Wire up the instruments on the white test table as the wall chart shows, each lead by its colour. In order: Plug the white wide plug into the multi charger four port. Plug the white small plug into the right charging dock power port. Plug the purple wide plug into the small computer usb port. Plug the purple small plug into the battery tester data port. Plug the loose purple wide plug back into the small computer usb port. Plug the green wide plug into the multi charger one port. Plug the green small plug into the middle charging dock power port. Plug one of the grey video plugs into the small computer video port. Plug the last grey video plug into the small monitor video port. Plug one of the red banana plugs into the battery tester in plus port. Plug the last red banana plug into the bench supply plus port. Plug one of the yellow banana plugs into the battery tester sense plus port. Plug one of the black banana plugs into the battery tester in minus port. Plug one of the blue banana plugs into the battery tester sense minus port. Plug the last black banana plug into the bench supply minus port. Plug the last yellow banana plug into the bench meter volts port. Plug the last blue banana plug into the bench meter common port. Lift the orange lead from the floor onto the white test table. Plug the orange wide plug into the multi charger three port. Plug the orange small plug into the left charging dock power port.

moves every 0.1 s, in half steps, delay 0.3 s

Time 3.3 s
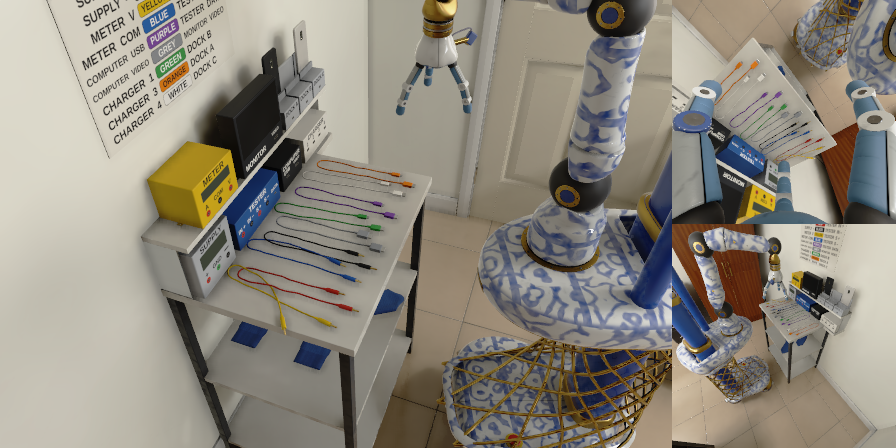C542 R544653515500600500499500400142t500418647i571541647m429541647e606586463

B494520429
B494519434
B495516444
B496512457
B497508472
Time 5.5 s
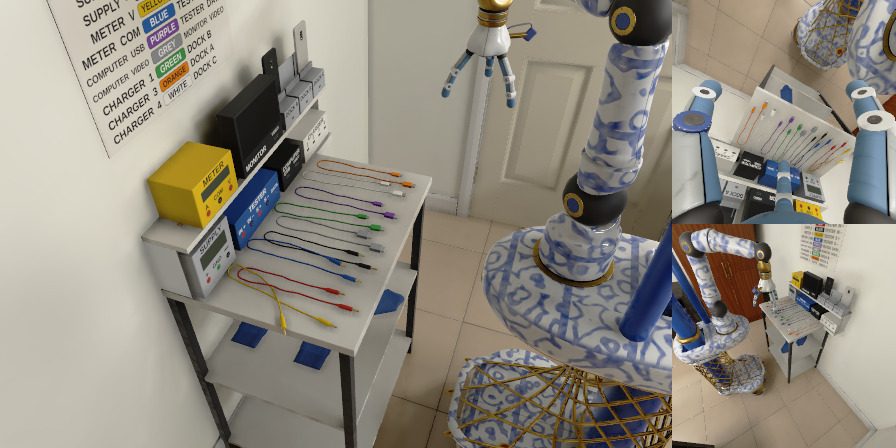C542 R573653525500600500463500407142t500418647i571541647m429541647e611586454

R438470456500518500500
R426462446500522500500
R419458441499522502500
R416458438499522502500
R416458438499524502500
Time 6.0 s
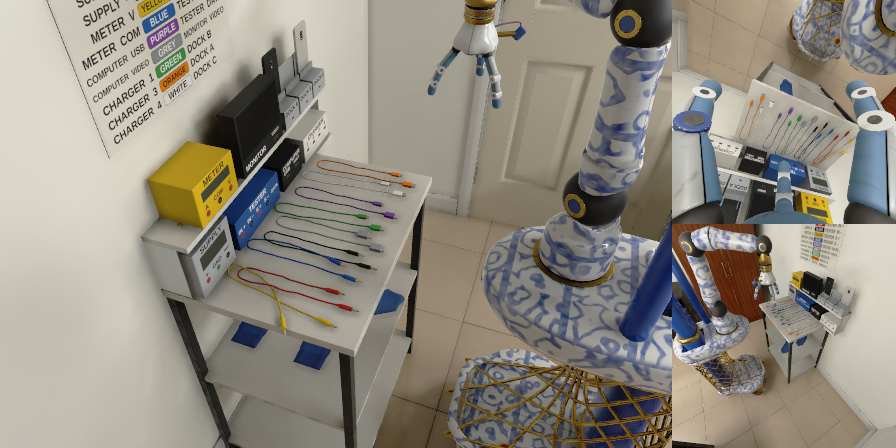C542 R564648519500600500455500411142t500418647i571541647m429541647e611586452

R418458440499524502500
R418458440499522502500
R416460438499522502500
R418460440499524502500
R429464448499520502500
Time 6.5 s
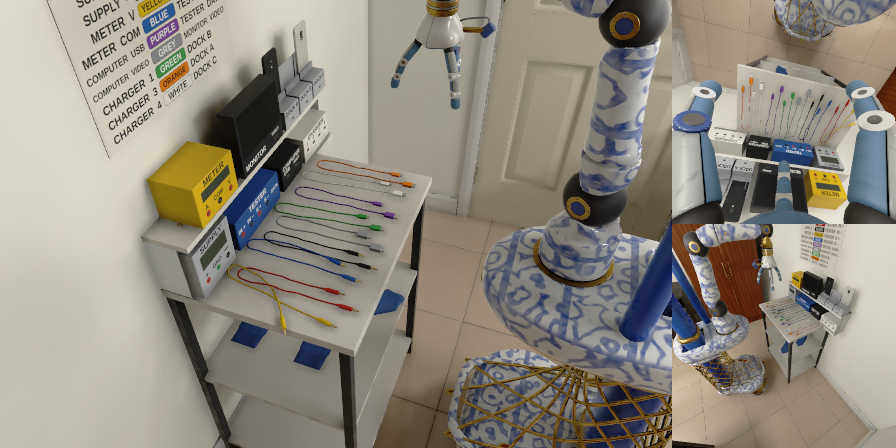C542 R541636501500600500435500424142t500418647i571541647m429541647e607586454

R442472457499516502500
R460480470499512502500
R474488482
R488494493500502500500
hold
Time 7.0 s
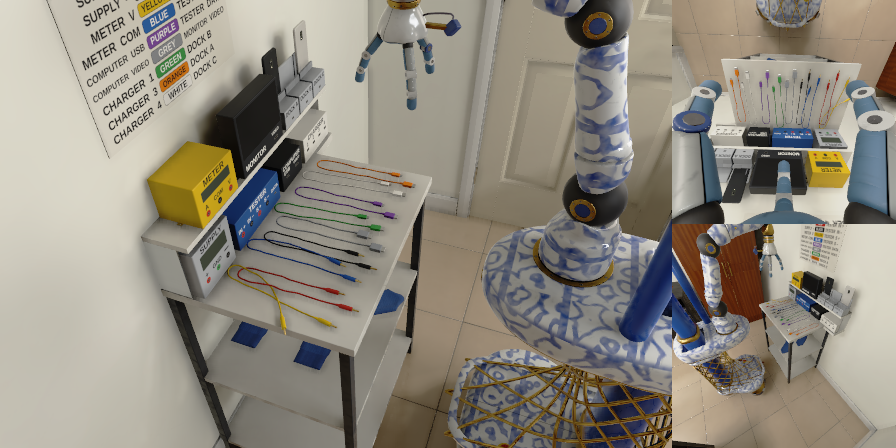C542 R523627487500600500423500436142t500418647i571541647m429541647e597588460

hold
hold
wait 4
R501510511498504499500t500505500i495497500m505497500
R502526527495510496500t500511500i491495500m509495500
R503550548493520492500t500511500i490494500m510494500
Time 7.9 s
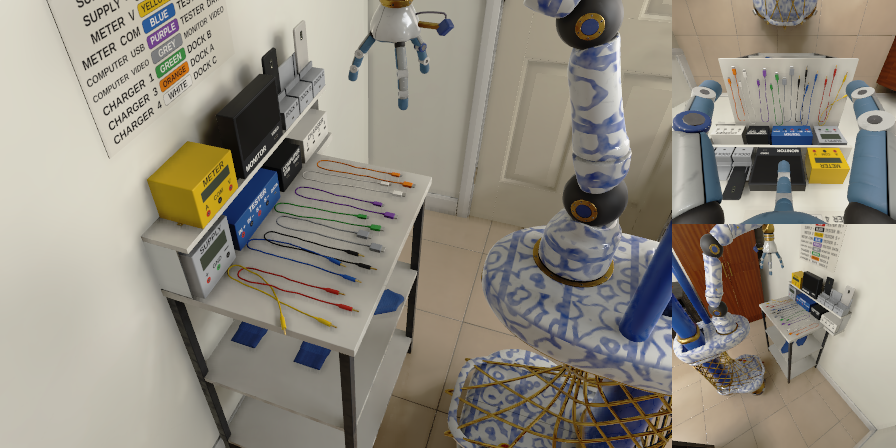C542 R521626485500600500422500438142t500418647i571541647m429541647e594589461

R503570567493528492500t500509500i491495500m509495500
R505586581492534491500t500507500i491495500m509495500
R508594586493536492500t500505500i491495500m509495500
R510598587495538493500t500505500i491495500m509495500
R513596587497538495500t500506500i491495500m509495500
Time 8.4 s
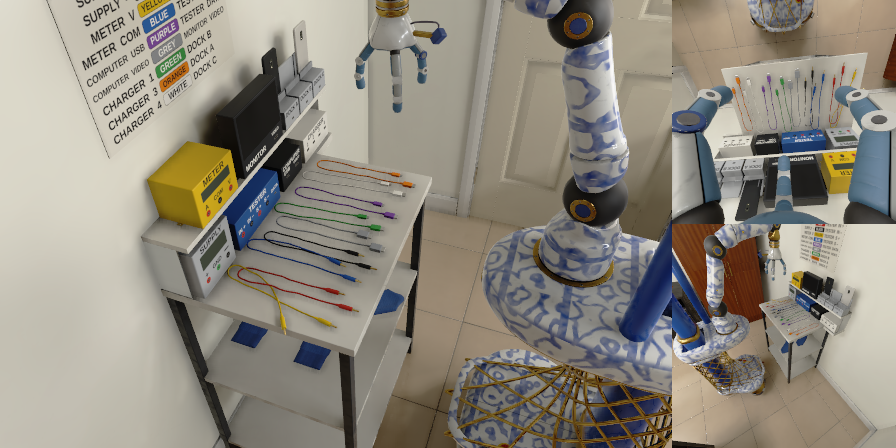C542 R521635494504600496414502449122t500431647i559534647m441534647e591590465

R514596588500536497500t500508500i491494500m509495500
R514598588501536498500t500508500i490494500m510494500
R517596585503536500500t500508500i490494500m510494500
R517596585506536502500t500508500i490494500m510494500
R520596585509534502500t500508500i489494500m511494500
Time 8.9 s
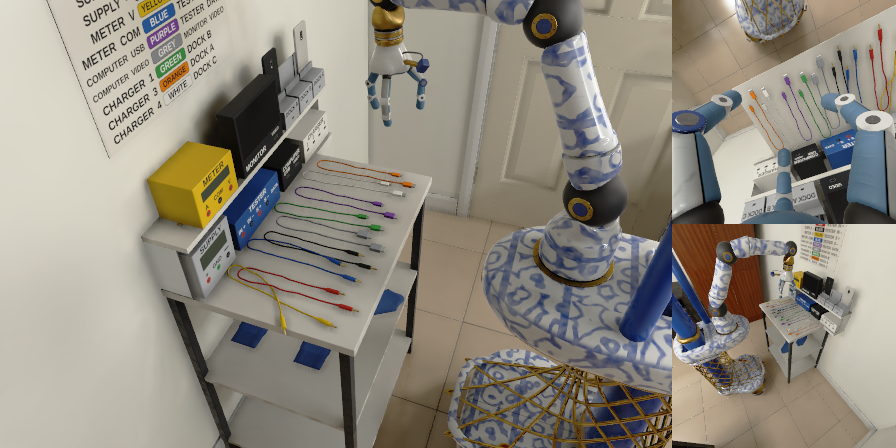C542 R523658515508599489403505477097t500439647i547527647m453527647e585596478

R521596583510534503500t500509500i489494500m511494500e493530548
R521596583512534504500t500512499i489494499m511493499
R522594581512532504500t500512499i489493499m511493499
R519580569513526503500t500512500i493496500m507496500
R515562555513520503500t500512500m504498500
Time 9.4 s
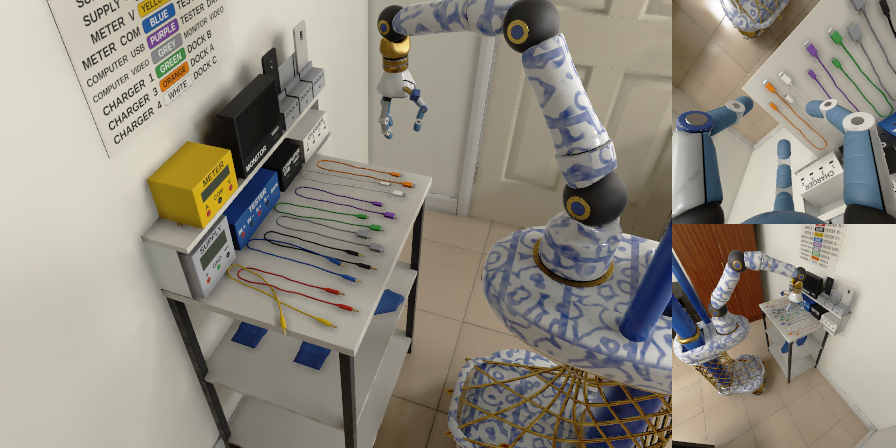C542 R528686539504599490401505512061t500454647i530517647m470518647e582604490

R510540536510514503500t500512500i496498500m504498500
R505524522506508502500t500502499i495498498m504498498
R501510511t500510496i483490492m517490492
Rt500504500i499500500m501500500
R500500500502500501500t500502501i504502502
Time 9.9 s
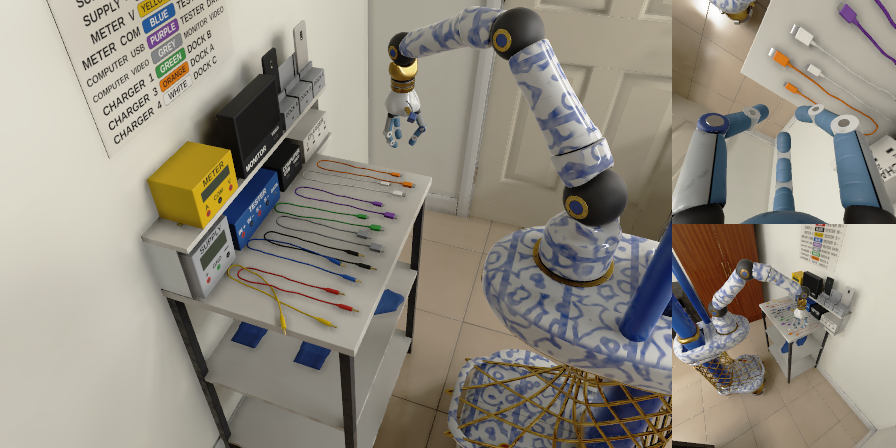C542 R532705555501600498406502533034t500472647i520512647m480512647e579612499

Rt500500502
Rt500506497i492495496m508495496
Rt500501501i501501501m498501501
Rt500499501
hold
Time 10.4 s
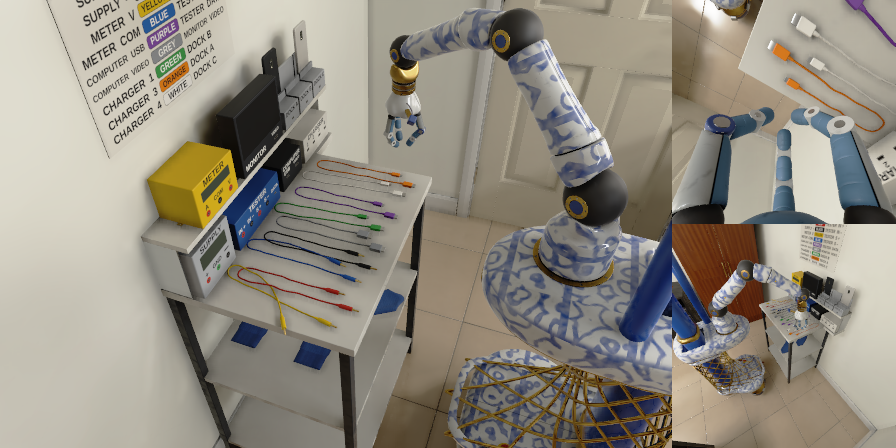C542 R532707557500600500406500535022t500478646i515509646m485509645e579612499

hold
Rm499500500
Ri501500500
hold
hold
R497514490
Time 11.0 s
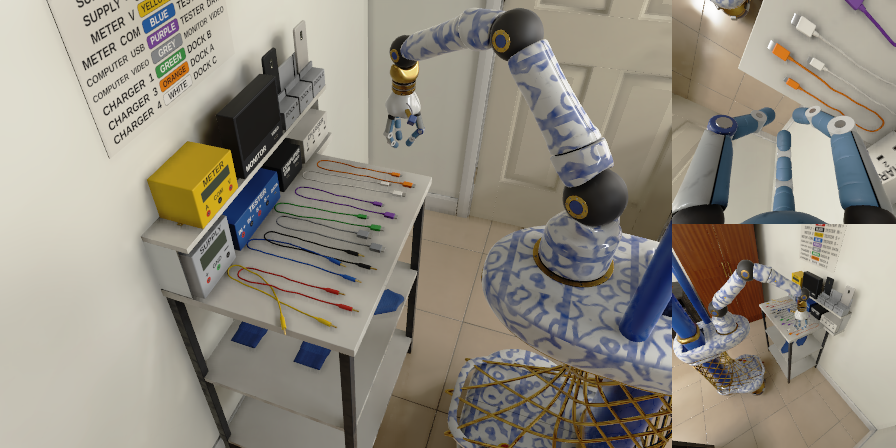C542 R532707557500600500406500535024t500480646i517510647m482510647e579612499

R497532482500502500500
R496546476
R496554476500502500500
R496560479
R497562485500502500500
R500554490
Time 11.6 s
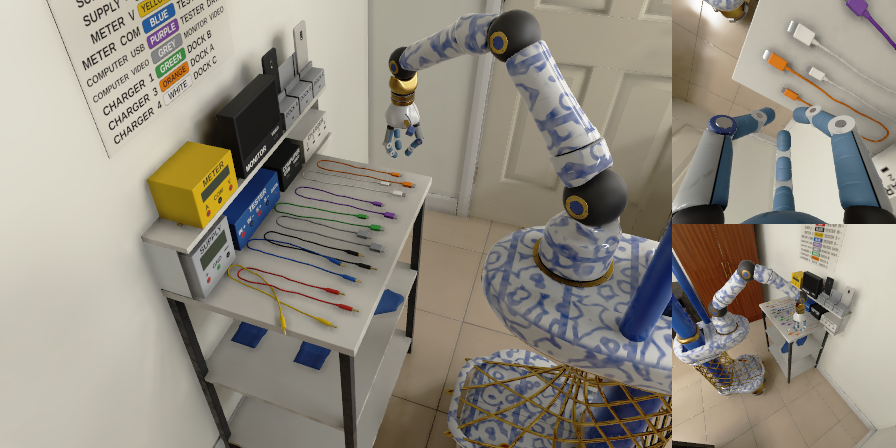C542 R532713554500600500407500536025t500480646i518510647m482510646e578613499

R501542496
R501528498
R500516500
R500506500
R500502500
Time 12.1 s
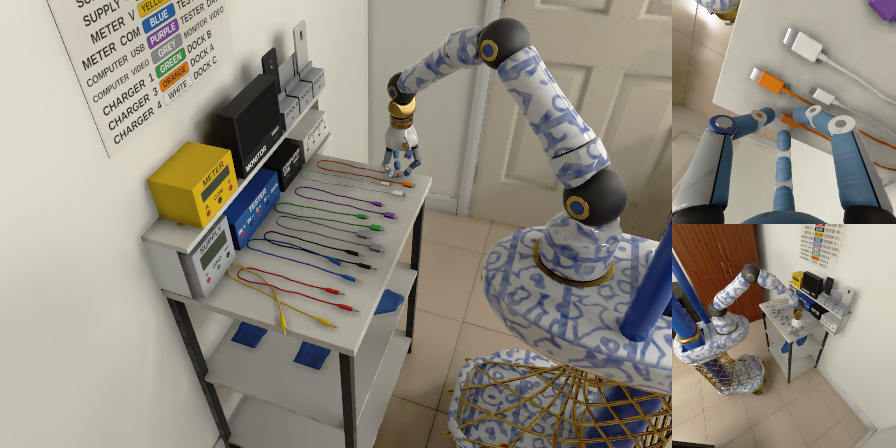C542 R531728551500600500407500537025t500480646i518510647m482510646e575617501

hold
hold
R500504500
R500506500501500498500
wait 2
Rt500502500i498499500m502499500
Rt500504500i496498500m504498500
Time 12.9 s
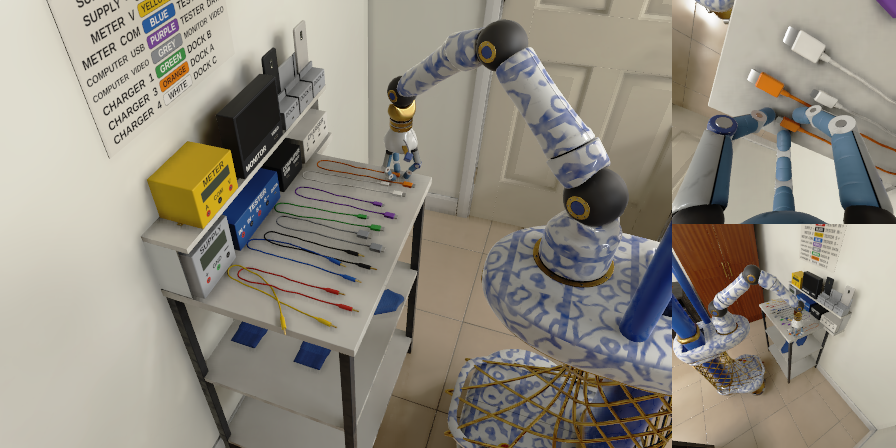C542 R531730551500600500407500537025t500480646i518510646m482510646e574618502

R500504500
R500502500t500504500i496498500m504498500
Rt500504500i496498500m504498500
Rt500504500m504498500
Rt500504500i499499500m502499500
Rt500501500m501500500
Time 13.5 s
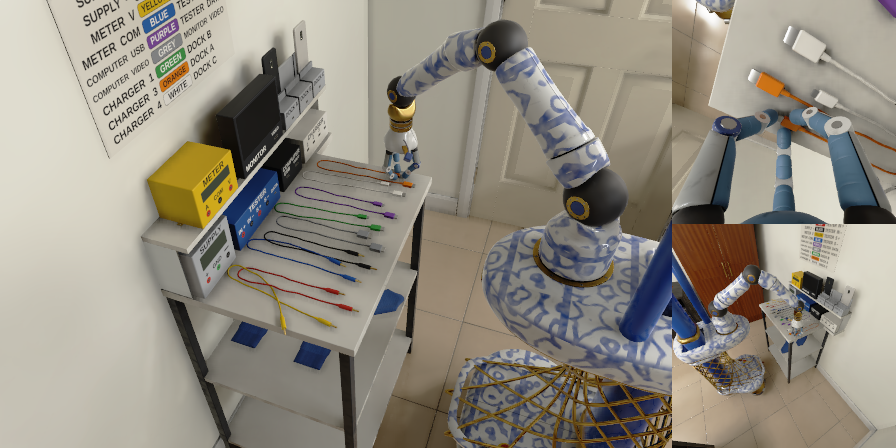C542 R531730551500600500407500537016t500484646i514508646m486508646e574618502

R500502500t500502498i495497497m505497497
Rt500504497i492496496m508495496
R500500500t500504498
R501500498i494497497m507497497
hold
hold
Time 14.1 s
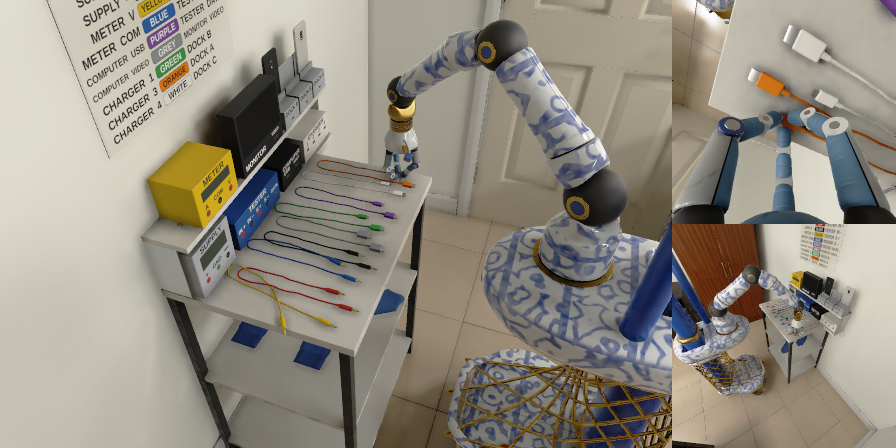C542 R531730551500600500407500537010t500488645i512506646m488506646e574618502

R503494500
R508486496
R526480487i494499498
R541480477t500501500
R556486471
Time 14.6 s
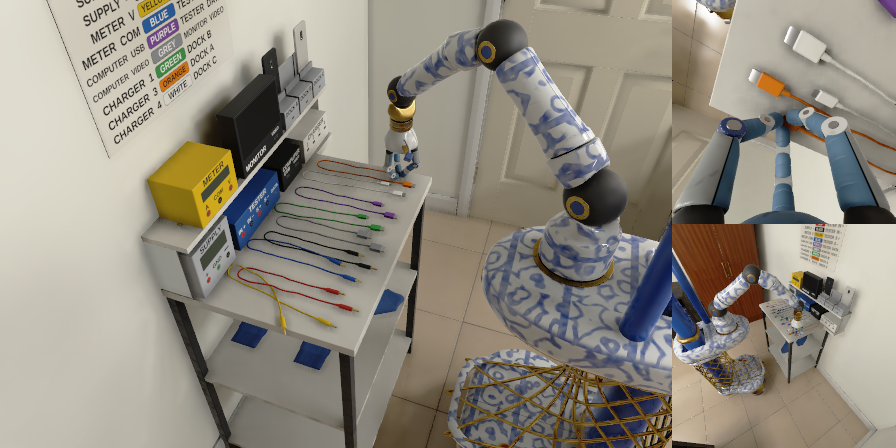C542 R531729551500600500407500537006t500490645i511505645m490505646e574618502

R540492478
Ri495499498
R500500500
R500500500500500500500
R513498493
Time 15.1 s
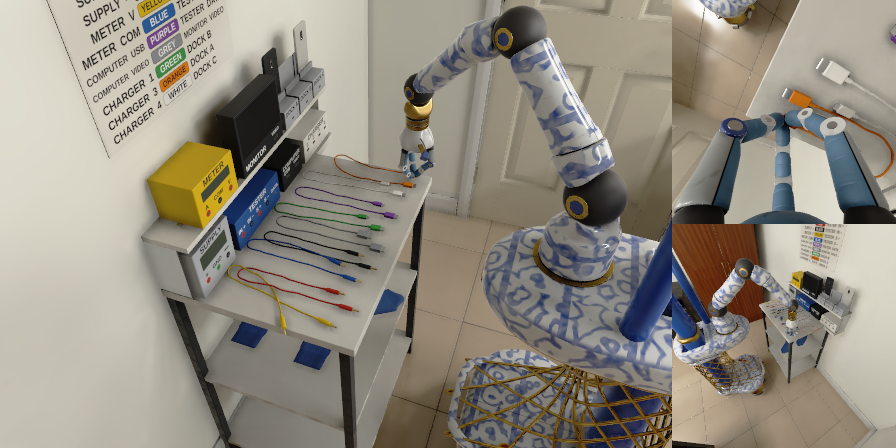C542 R541725546500600501407500537004t500491644i511504645m490504645e580610497

R551498474
R582500458
R587506455
R574510462
R562514470
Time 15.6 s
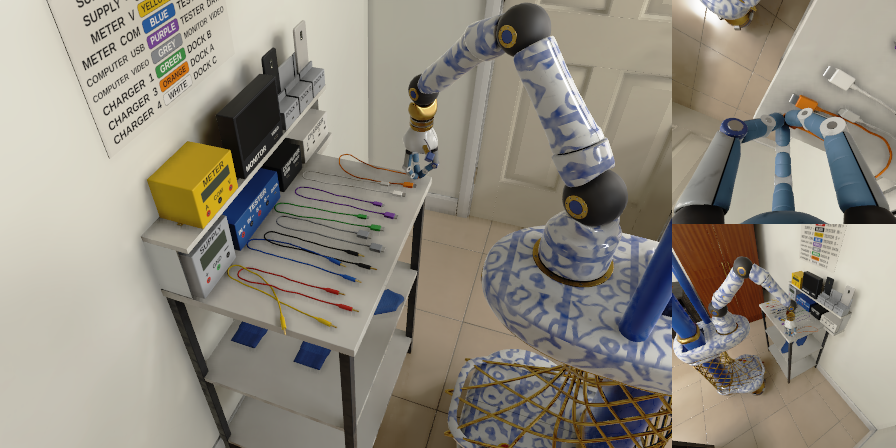C542 R545726544500600501407500537004t500492644i511504645m490504645e583608496

R550516476497500500500
R535514482
R520510491498500499500
hold
hold
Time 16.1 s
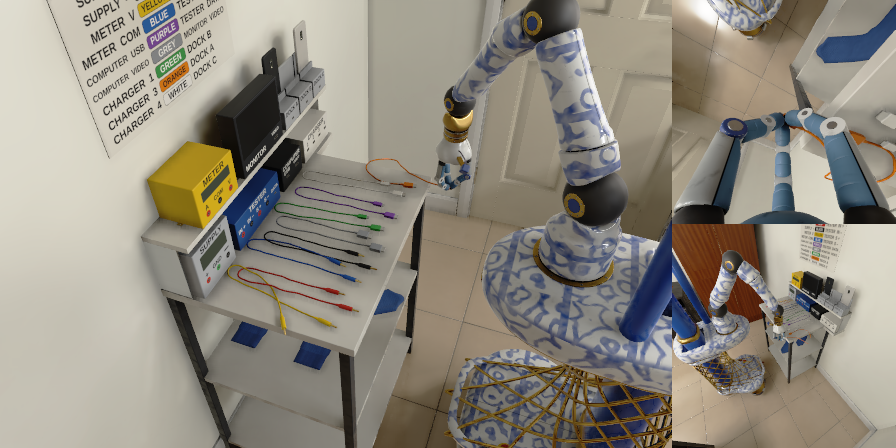C542 R563728535500600501407499537004t500492644i511504645m490504645e591601492

R500500500
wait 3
Rt500499500i496500498m504500498
Rt500495501i500502500m499502500
R497498500500500503500t500490502i505505501m494505501
R496496502502500504500t500490502i507505502m492506502
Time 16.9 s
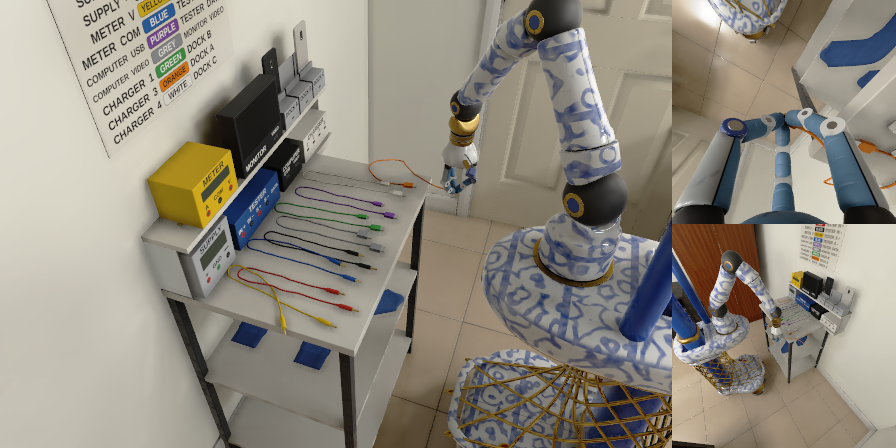C542 R567730533500600500407500537004t500492644i511504645m490504645e592601492

R493496502504500508500t500493501i506504501
R490494503504500511500
R488490506506500515500m499501500
R487490507508500516500
R485490506506500518500
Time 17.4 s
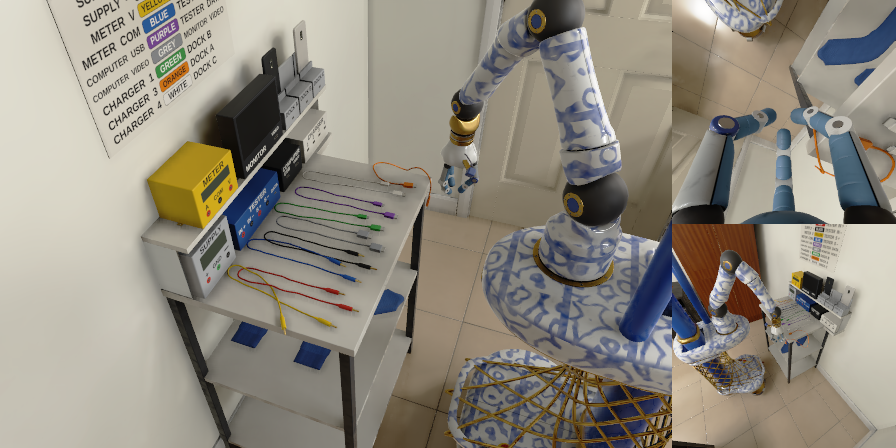C542 R566729534497600501407497537022t500481647i516509647m484509647e593601492

R486490504508500516500
R492494504504500511500
hold
R500500500
hold
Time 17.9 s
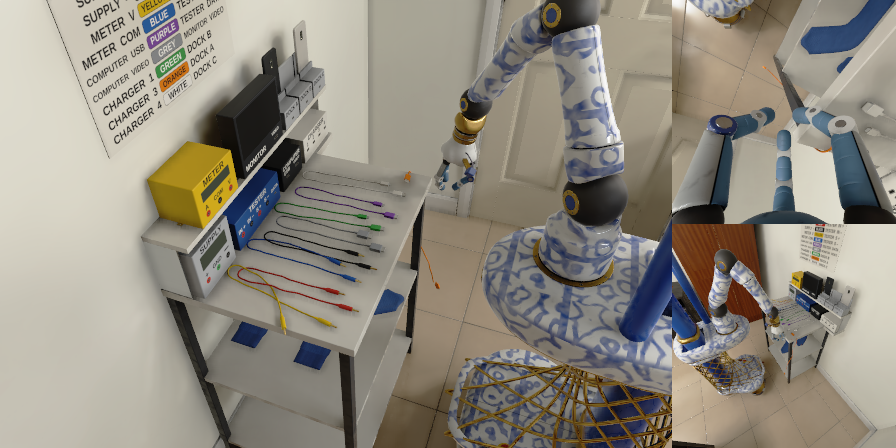C542 R562727535483598507409482537024t500479647i517510647m483510647e600599492

hold
hold
R498500499
hold
hold
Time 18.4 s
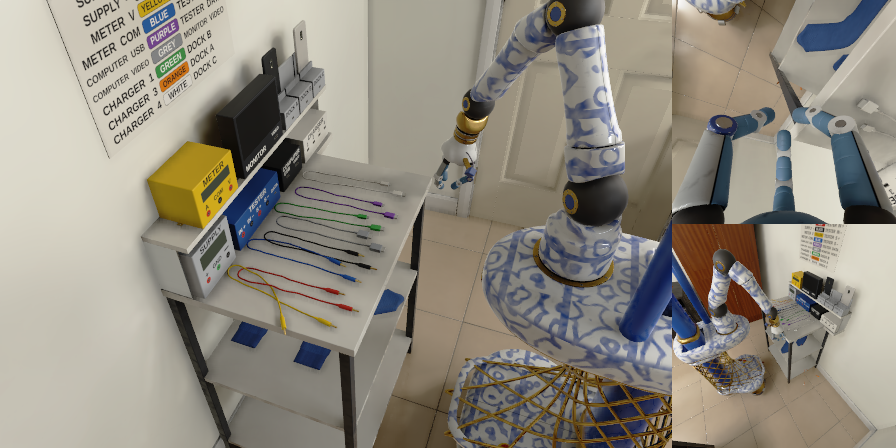C542 R561727535481598508409480536024t500479647i517510647m483510647e601599492

R501500498
hold
hold
R500496500
R503490500
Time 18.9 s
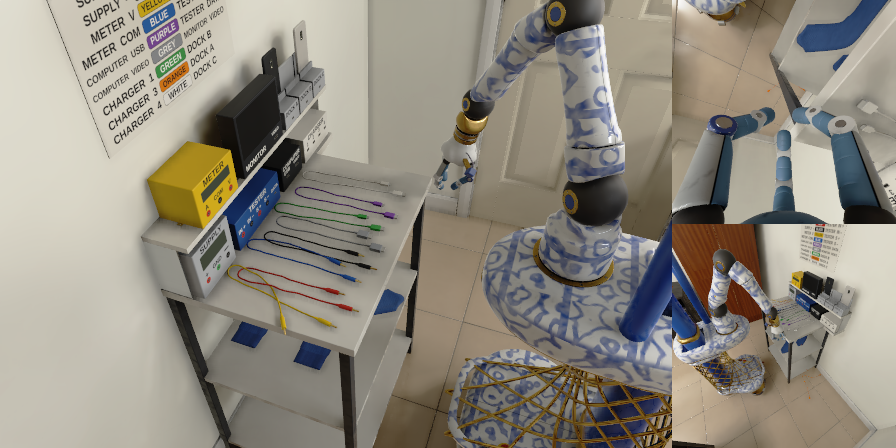C542 R561727535481598508409480536024t500479647i517510647m483510647e601599492

R504478498
R505472497
R504470498
R506474499
R504480501
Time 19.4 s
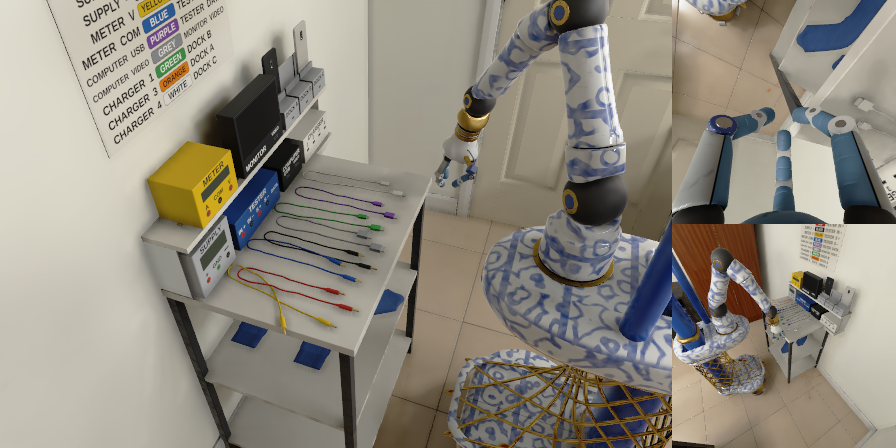C542 R562724535481598508409480536024t500479647i517510647m483510647e602598490

R503488500
hold
R500498500
hold
hold
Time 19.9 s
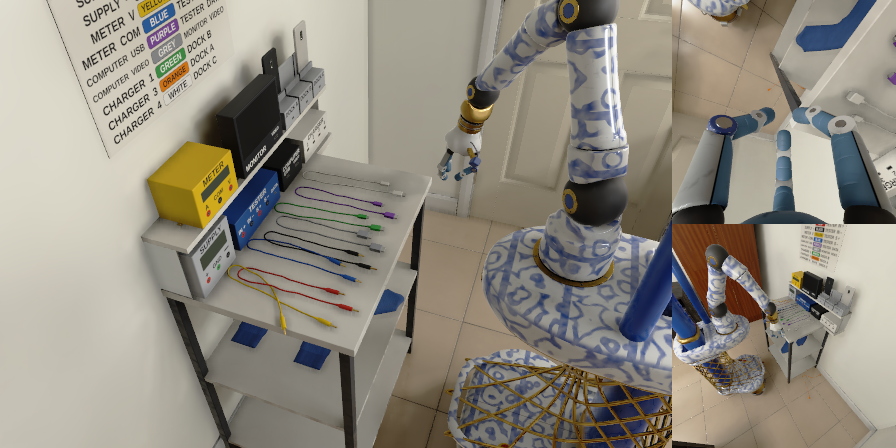C542 R563718534481598508409480536024t500479647i517510647m483510647e603595486

R492498501t500498500i502501500m498501500
R480492502500500497500
R462486503498498493500i502501500m498501500
R443480504496496489500
R432476505496496486500
R427474505497496488500
R427474505496496489500
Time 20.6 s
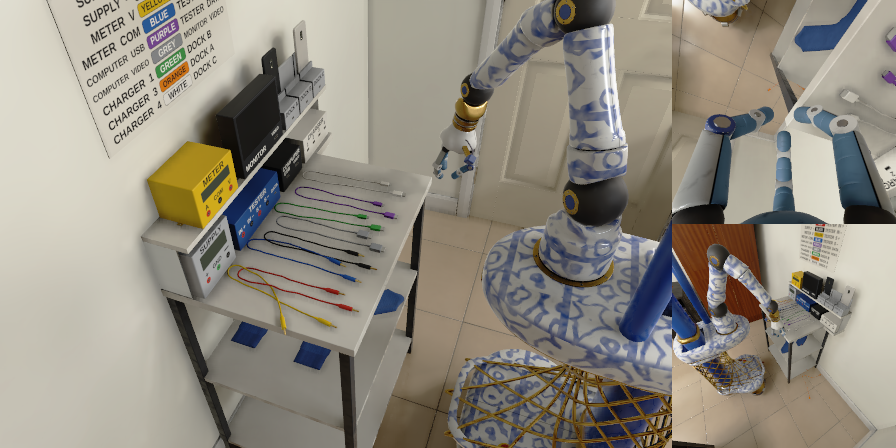C542 R559717535483598507409482536028t500478647i519511647m481511647e601595485

R427474505494496488500
R437478506496496489500
R446482503497496490500
R465488503
R478492503500498497500
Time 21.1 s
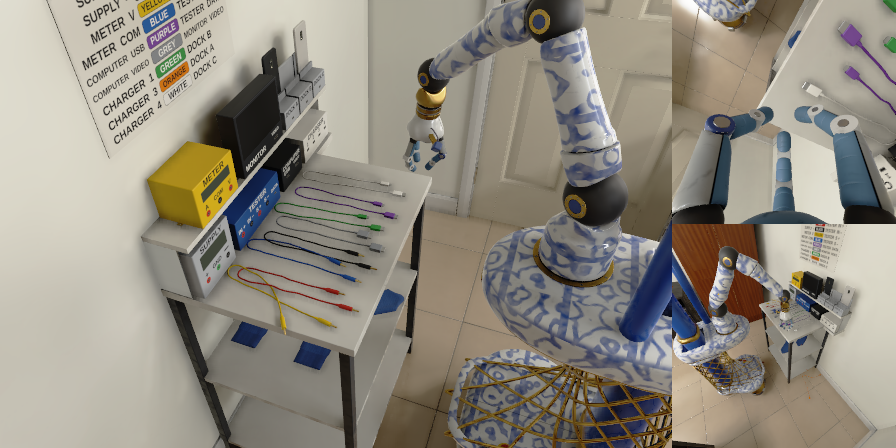C542 R541710536495600502406494533029t500478647i520511647m480511647e589599487

R490496500
hold
R500500500
hold
R500502500
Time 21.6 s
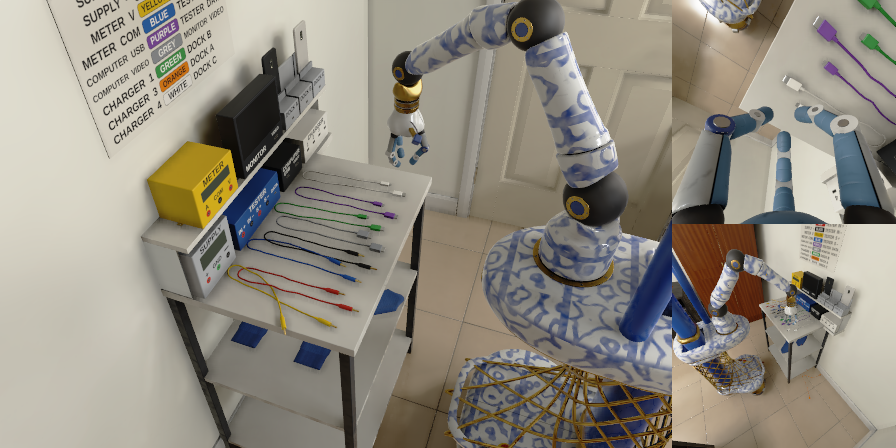C542 R532707536500600501405500531029t500478647i520511647m480511647e583602488

R499514492
R498530483498500499500
R496546479
R496556479
R498562480
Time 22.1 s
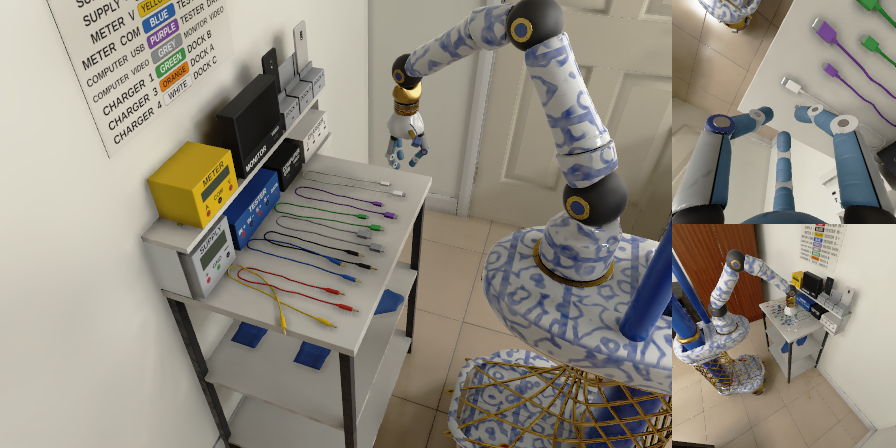C542 R532709535500600501405500531029t500478647i520511647m480511647e583602488

R500562484499500502500
R499554492
R499542494
R500528497
R500516500
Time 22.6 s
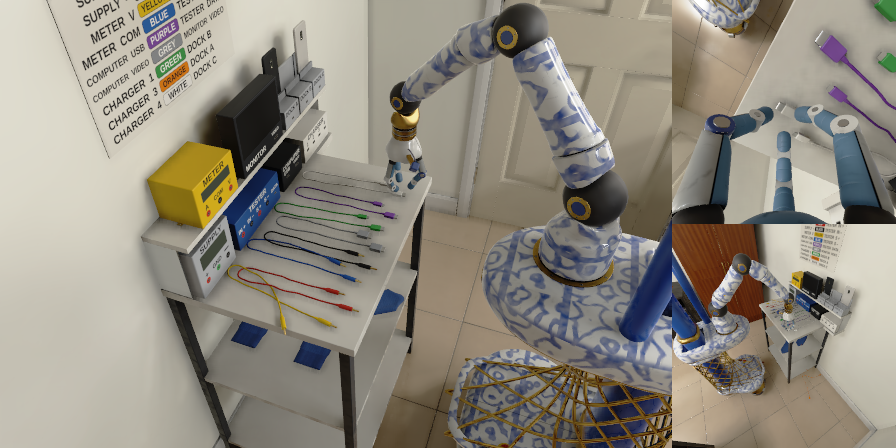C542 R531724530500600500405500531029t500478647i520511647m480511647e578607491

R502506501
hold
hold
hold
Rt500505500i496498500m504498500
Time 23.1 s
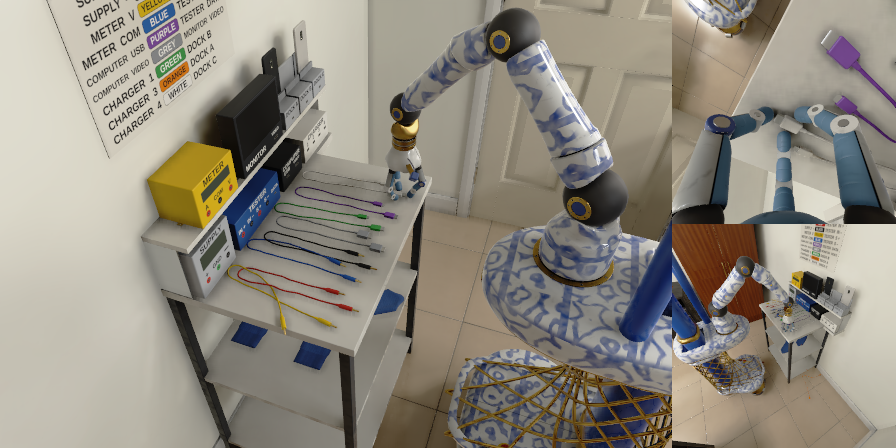C542 R531730530500600500405500531029t500478646i520511646m481511647e576610494

hold
R500502500t500505500i496498500m504497500
Rt500505500i496497500m504497500
Rt500505500i496497500m504497500
R500500500t500501500i496497500m505497500
Rt500502498i497498498m504498498
Rt500505497i493496496m507496496
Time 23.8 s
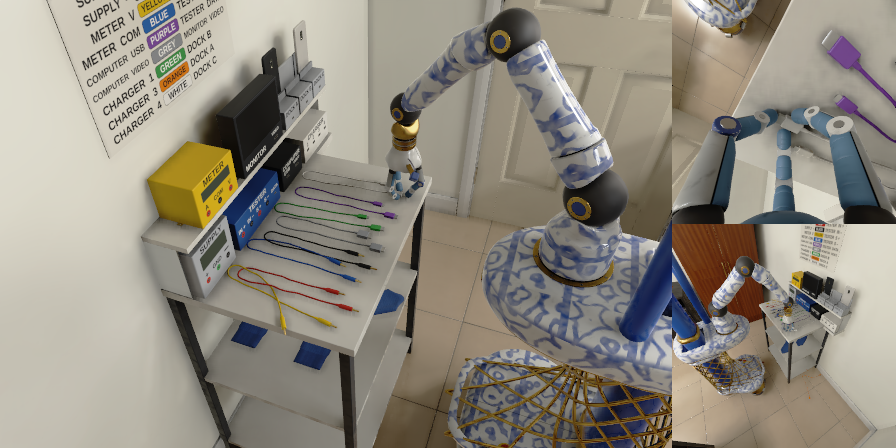C542 R531730530500600500405500531019t500483647i516509647m485509647e576610494

Ri493497496
hold
hold
hold
R502494497
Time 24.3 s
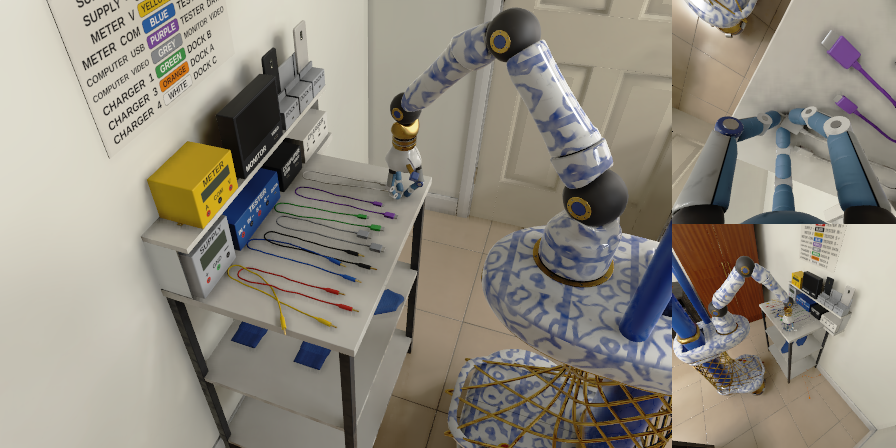C542 R531730530500600500405500531014t500487645i514507646m486507646e576610494

R509488495
R524484486500502500500
R541484474
R554488464500504500500
R564494459500506500500
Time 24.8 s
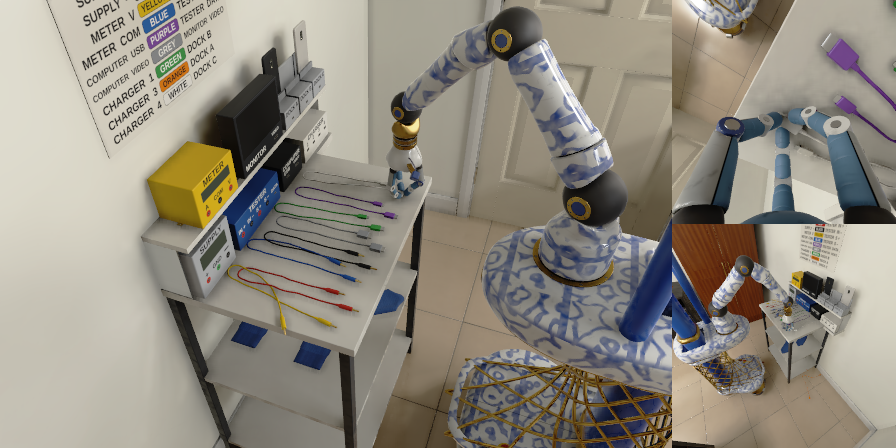C542 R532728530500600500405500531012t500489644i514506646m486506646e577608493

R568502457501506498500
R568508457501506498500
R561512462498504499500
R552514470498504499500
R536512480
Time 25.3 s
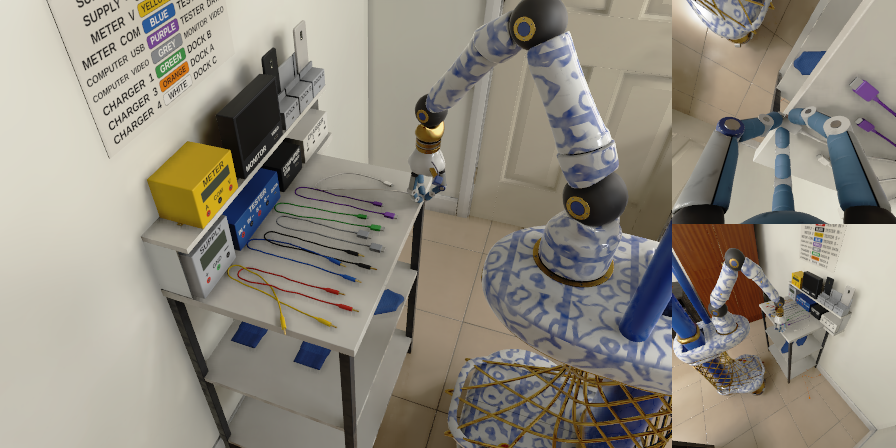C542 R546727521500600501406499535011t500489644i514506646m486506646e584600486

R522508489
R511506496
R503502500
hold
hold
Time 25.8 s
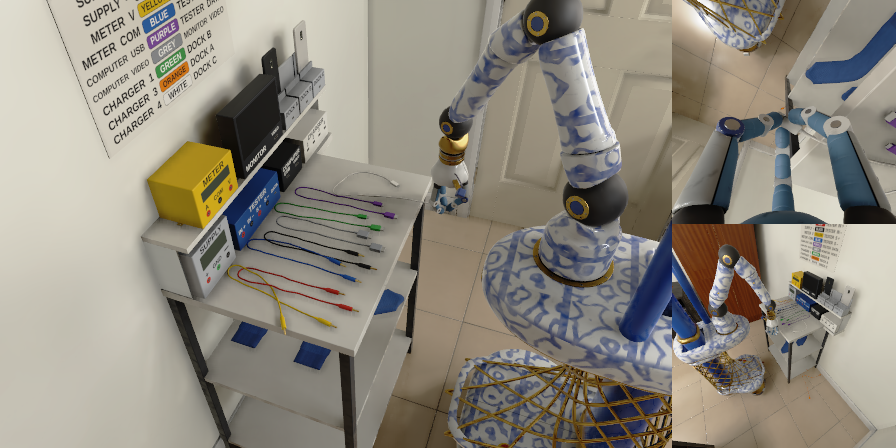C542 R558729514500600501407500537011t500489644i514506646m486506646e588598483

hold
R500500500
hold
hold
hold
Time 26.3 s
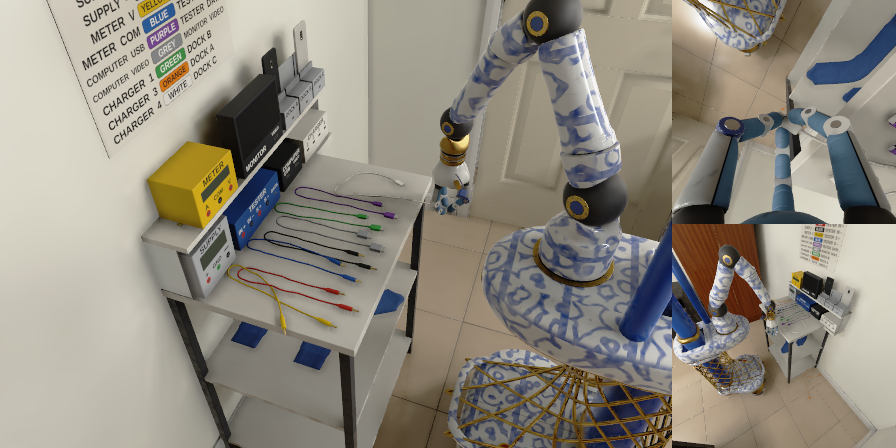C542 R558730514500600500407500537011t500489644i514506646m486506646e588598484

hold
hold
hold
hold
hold
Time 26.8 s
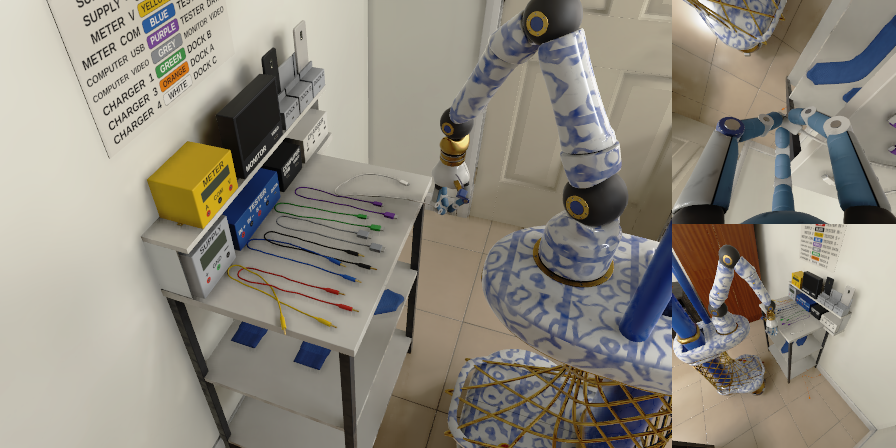C542 R559730514500600500407500537011t500489644i514506646m486506646e588598484

hold
hold
hold
hold
hold
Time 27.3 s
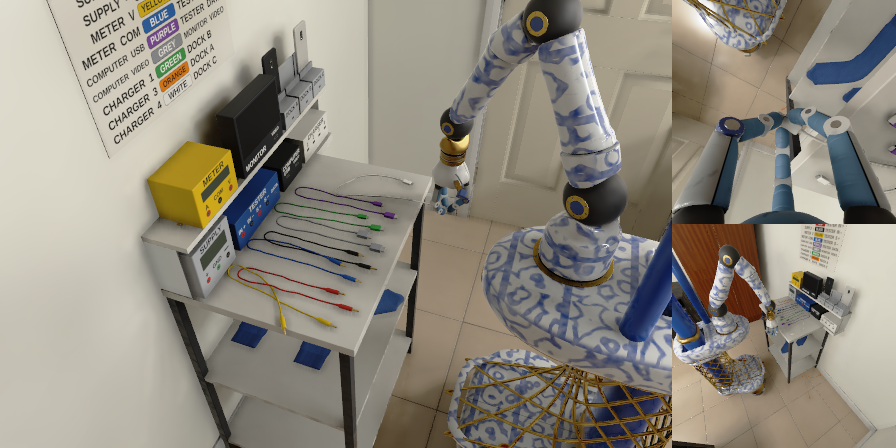C542 R558730514500600500407500537011t500489644i514506646m486506646e588598484

hold
hold
hold
hold
hold
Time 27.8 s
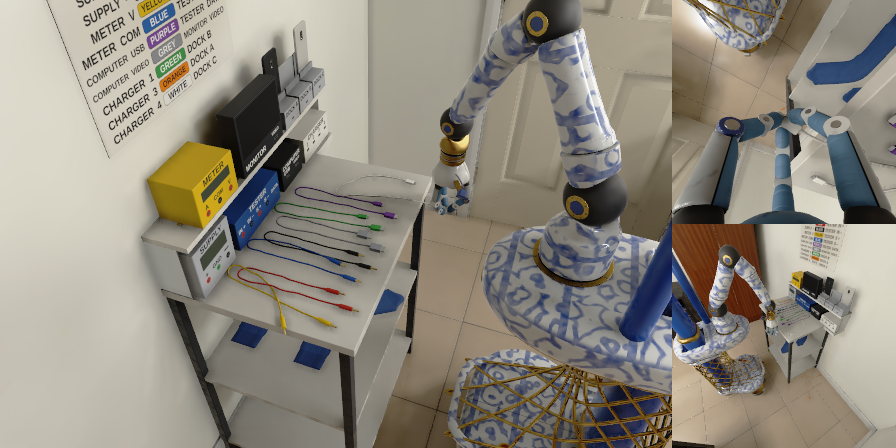C542 R558730514500600500407500537011t500489644i514506646m486506646e588598484

Rm507499497
hold
hold
Ri495498498m506499498
Ri498499499m502499499
